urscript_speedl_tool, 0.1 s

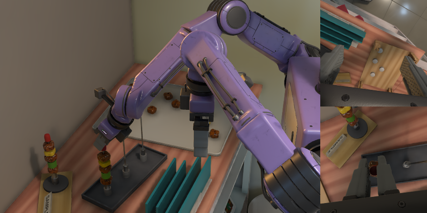R -186 889 1150, -45 84 30, 55 -1 83, 16. L 73 687 903, 0 100 0, -11 0 -99, 94. Base. Camera 1089, -1 56 83, 100 3 0

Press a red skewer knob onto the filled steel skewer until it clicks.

speedl(in_tool([0.024, 0.003, -0.044, 0.03, -0.03, 0.02]), a=5) # right
rq_move(255) # right
speedl(in_tool([0.000, 0.000, 0.000, 0.00, 0.00, 0.00]), a=5) # left
rq_move(0) # left
set_base([0.000, 0.000, 0.00])
